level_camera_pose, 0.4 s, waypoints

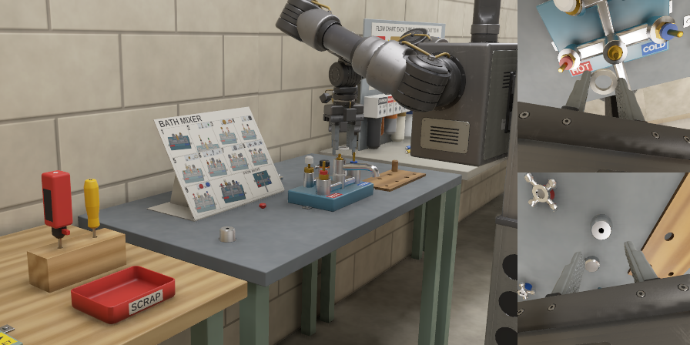R 303 388 2063, 1 100 -1, 99 -1 -10, 57. L 249 306 1727, 0 100 1, 93 0 38, 36. Base. Camera 1304, 0 22 98, 100 -1 0
R576597766501600499599499490057 L562576682500600501593500538036 B500500500

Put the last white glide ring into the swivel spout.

R576604769500600500600500490057 L562578690500600501591500541029
